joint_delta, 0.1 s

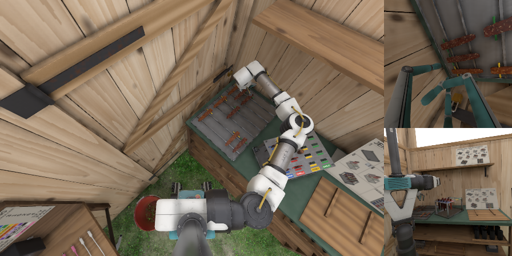R joints 90 43 -92 67 -121 73 127, 773 -381 118, 43 -35 -83, 20 93 -29, 52, tips 0 -27 199, -38 -22 122, -23 14 199. Torso joints 389. Base. Camera 55 -11 1031, 41 0 -91, -1 -100 -1

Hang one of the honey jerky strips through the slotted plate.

R468386510318480461498501i500500500m500500500 B500500500
